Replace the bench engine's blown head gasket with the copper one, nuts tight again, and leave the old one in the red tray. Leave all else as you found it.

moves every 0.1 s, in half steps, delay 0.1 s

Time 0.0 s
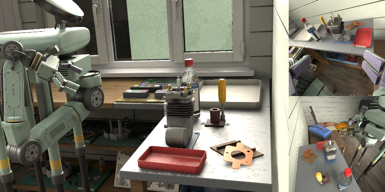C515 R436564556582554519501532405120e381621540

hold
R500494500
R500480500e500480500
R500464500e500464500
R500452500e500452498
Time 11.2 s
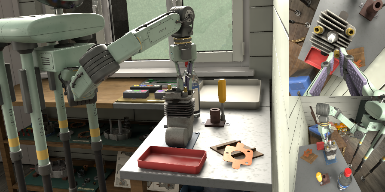C515 R531576558500600500598500518012e464542505

hold
hold
R502500500500476500500e504504499
R502500500500434500500
R502500502500400500500e520528497
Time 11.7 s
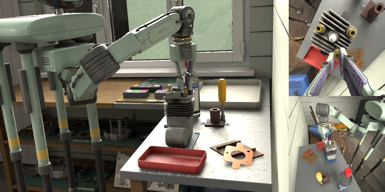C515 R532576558500600500596500529012e464542505

R502498502500386500500e514518500
R502498502500386500500e504500501
R502498502500384500500e506502501
R500498502500386500500e502498502
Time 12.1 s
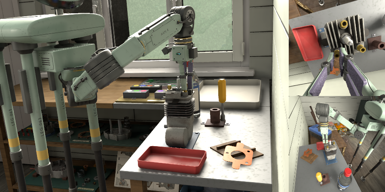C515 R532576558500600500544500590012e467546505

R501498504500386500500e502498502
R501498504500384500500e502500502
R498498502500384500500e500496502
R498498502500382500500e502502500
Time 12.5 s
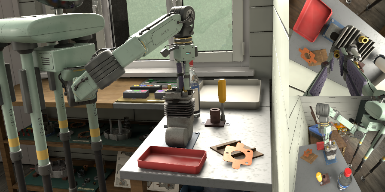C515 R532576559500600500455500589012e467546505

R498498502500384500500e500498500
R498498502500384500500e502500502
R498498500500386500500e500502500
R498498500500384500500e498498500
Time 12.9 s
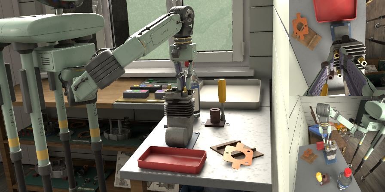C515 R532575560500600500407500536012e467546505

R498498500500382500500e494492501
R498498498500384500500e498496500
R498498498500386500500e496496501
R498498498500386500500e502504500
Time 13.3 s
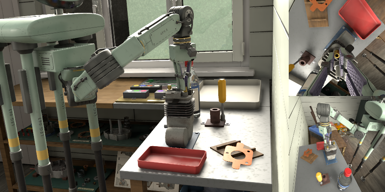C515 R531575560500600500411500454012e467546505

R498498498500386500500e500500500
R499498496500386500500e498500498
R499498496500384500500e500502498
R499498496500384500500e498498500
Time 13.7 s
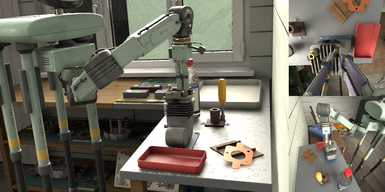C515 R531575559500600500473500404012e466546504

R502498498500384500500e504506499
R502498498500412500500
R500498498500454500500
hold
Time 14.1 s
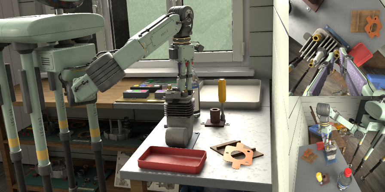C515 R531575558500600500543500410012e467548504

R500500500
hold
R500500500500518500510
R500500500500550500507e482474503
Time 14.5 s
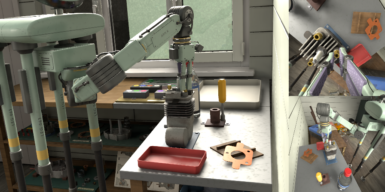C515 R531575558500600500540500408013e468549504

R500500502500580500500
R499498504500602500500e471452511
R501500504500614500500e468446515
R500500502500614498500e479466509
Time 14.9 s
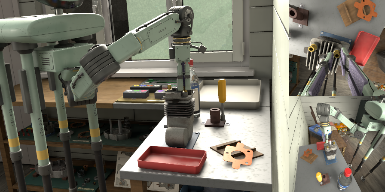C515 R531575559500600500484500401019e464542505

R500500502500614500500e491482505
R502500502500614500500e500494502
R504500501500616500500e506504501
R503500504500616500500e508508499
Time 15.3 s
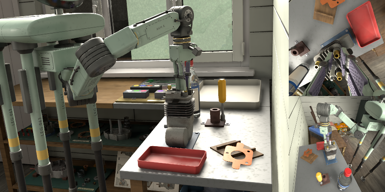C515 R531575559500600500416500445019e461537507

R502500502500616500500e502500502
R504500499500614500500e502500502
R504500497500614500500e504504499
R502500498500616500500e502500500
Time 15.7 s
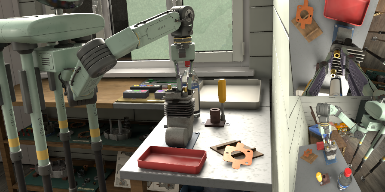C515 R532575560500600500403500525019e462538507

R502500498500618500500e502500500
R502500498500614500500e496492503
R502500498500616500500e498496502
R502500498500616500500e502504500
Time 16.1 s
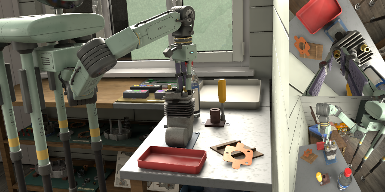C515 R532575559500600500454500589019e462537507

R502500498500616500500e500500500
R499500496500614500500e498498500
R497500496500616500500e502506498
R497500496500616500500e496500499
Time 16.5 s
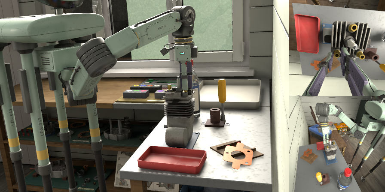C515 R532575559500600500534500594019e462537507

R500500498500618500500e498498500
R498500498500614500500e496496501
R496500499500614500500e496498501
R496500499500616500500e498502498
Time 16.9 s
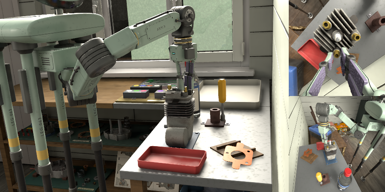C515 R532575558500600500593500537019e461537507

R498500500500590500500
R500500500500548500500
hold
hold
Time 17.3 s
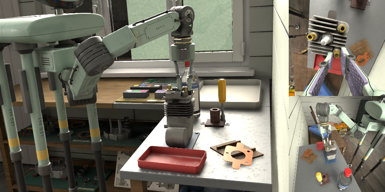C515 R531575558500600500599500486019e460536507

hold
R500500500500454500489
R502500502500408500500
R504502501500388500500
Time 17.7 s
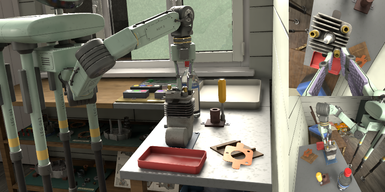C515 R531575558500600500600500507018e461538506

R504502501500384500500e531546491
R502500502500384500500e514518498
R502500502500384500500e504500501
R503500504500388500500e504502501
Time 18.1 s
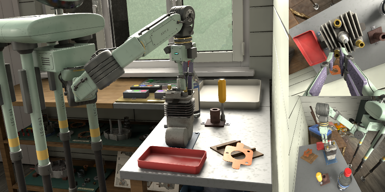C515 R532575558500600500562500579014e467546505

R501500504500384500504e502498502
R501500504500384500500e502500502
R501500504500384500500e502500502
R498500502500384500500e500498502
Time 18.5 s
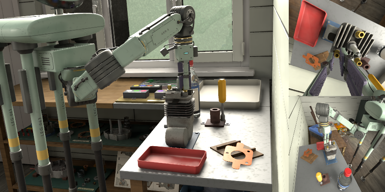C515 R532575559500600500484500599014e467546505

R498500502500384500500e502502500
R498500502500386500500e500498500
R498500502500386500500e494492501
R496500501500386500500e498498500
